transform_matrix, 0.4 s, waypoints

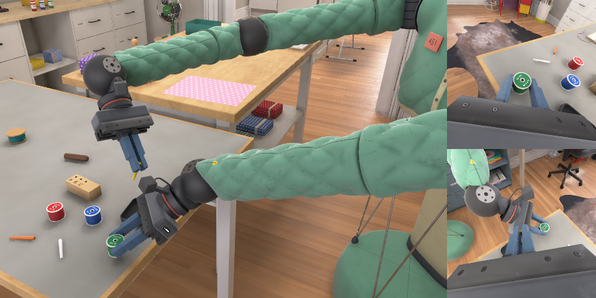R 977 166 170, -24 69 -68, 88 45 15, 6. L 1034 241 41, 84 9 -53, 10 -99 0, 34. Camera 960 813 573, -21 -84 -50, -97 23 1
right matrix: -0.407 0.881 -0.241 0.977 0.565 0.450 0.692 0.166 0.718 0.145 -0.681 0.170; gripper: 0.006
left matrix: 0.526 0.103 0.844 1.034 0.058 -0.995 0.085 0.241 0.848 0.004 -0.529 0.041; gripper: 0.034

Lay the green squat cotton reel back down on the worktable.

right matrix: -0.558 0.806 -0.197 0.972 0.657 0.574 0.489 0.135 0.507 0.144 -0.850 0.138; gripper: 0.000
left matrix: 0.530 0.102 0.842 1.035 0.056 -0.995 0.086 0.243 0.846 0.002 -0.533 0.023; gripper: 0.024
